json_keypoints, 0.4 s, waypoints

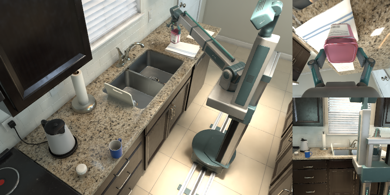R 726 -409 191, -6 -20 -98, 95 -30 0, 81. Camera -81 1452 1281, 37 -61 -70, -85 -53 1
{"arm": {"points": [732.9, -385.1, 308.3, 677.5, -393.8, 190.9, 773.5, -424.5, 191.2]}}

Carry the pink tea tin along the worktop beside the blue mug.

{"arm": {"points": [671.6, -222.1, 321.6, 621.2, -234.4, 204.2, 709.0, -258.4, 204.3]}}
